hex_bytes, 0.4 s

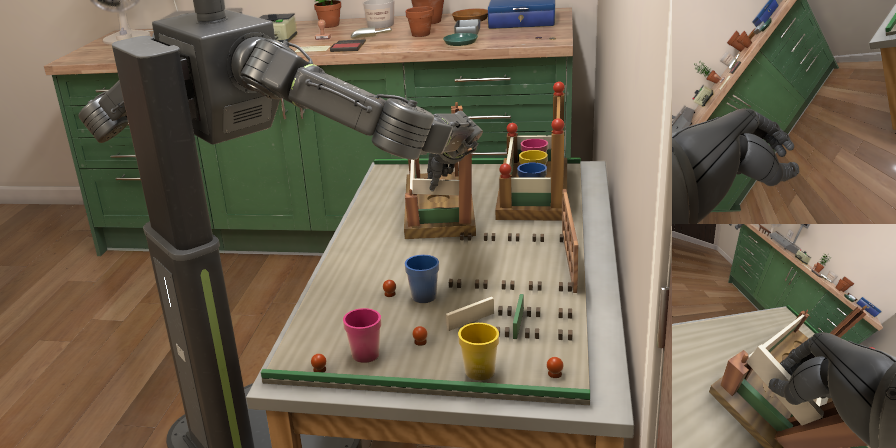R 151 771 1800, -19 98 6, -10 -8 99, 2, tips 17 33 103, 17 49 106, 4 46 105, -8 34 55, -18 33 50. L -405 732 2311, -2 100 2, -53 1 -85, 16, tips 12 -25 105, 20 -53 106, 5 -54 105, -8 -34 56, -18 -33 50. Base. Camera 910, -4 43 90, 99 10 0

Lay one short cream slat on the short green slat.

7FB802802800800800FFF79671A8548008008008008008008008008008008008008017FA803800800800CED800800800800800800800800800800800800800800800800800800
